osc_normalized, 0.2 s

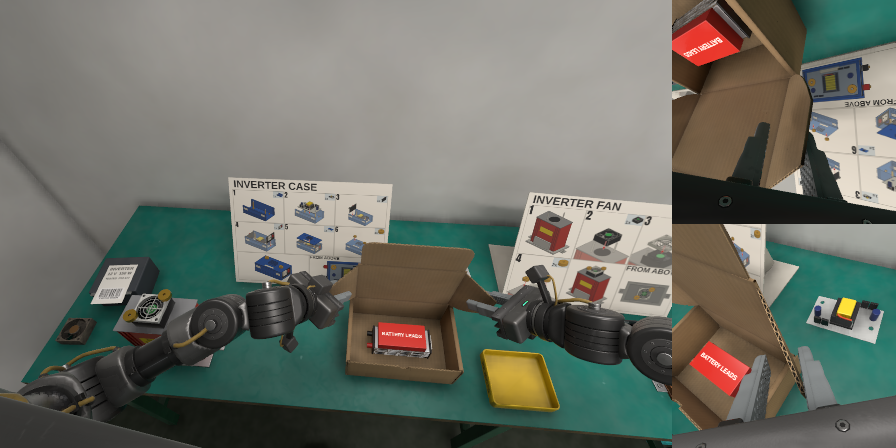R 513 -216 189, 51 57 -64, 74 -67 0, 29. L 475 79 191, 64 -42 -64, 55 83 0, 29. Base. Camera 127 16 812, 65 13 -75, 20 -98 0

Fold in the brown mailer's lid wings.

[0.000, -0.091, 0.067, -0.005, -0.007, 0.215, 0.37, -0.024, 0.091, 0.063, 0.000, -0.004, -0.216, 0.37, 0.000, 0.000, 0.000]
